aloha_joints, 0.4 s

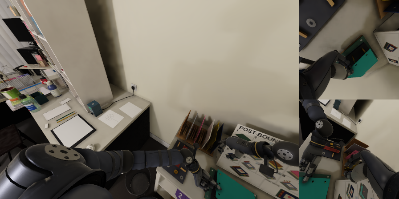R joints 91 58 -113 105 101 -33 -26, 501 -193 200, 0 0 -100, 45 89 0, 17, tips 15 31 125, 24 63 126, 6 62 125, -10 40 66, -22 39 60. L joints 25 4 -60 77 64 -53 121, 382 -210 72, -17 -98 -6, -3 -5 100, 0, tips 16 -40 125, 23 -54 125, 8 -51 125, -10 -43 56, -22 -42 51. Torso joints 798. Base. Camera 125 41 739, 67 37 -64, 48 -88 0
[0.437, 0.069, -1.055, 1.340, 1.115, -0.932, 2.110, 0.00, 0.016, -0.040, 0.125, 0.023, -0.054, 0.125, 0.008, -0.051, 0.125, -0.010, -0.043, 0.056, -0.022, -0.042, 0.051, 1.585, 1.007, -1.979, 1.832, 1.767, -0.580, -0.459, 0.17, 0.015, 0.031, 0.125, 0.024, 0.063, 0.126, 0.006, 0.062, 0.125, -0.010, 0.040, 0.066, -0.022, 0.039, 0.060, 0.798, 0.000, 0.000, 0.000]

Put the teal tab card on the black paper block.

[0.437, 0.078, -1.087, 1.377, 1.006, -0.900, 2.112, 0.00, 0.014, -0.059, 0.117, 0.022, -0.047, 0.122, 0.006, -0.042, 0.121, -0.011, -0.042, 0.056, -0.021, -0.041, 0.051, 1.585, 1.007, -1.979, 1.832, 1.767, -0.580, -0.459, 0.17, 0.015, 0.031, 0.125, 0.024, 0.063, 0.126, 0.006, 0.062, 0.125, -0.010, 0.040, 0.066, -0.021, 0.039, 0.060, 0.798, 0.000, 0.000, 0.000]
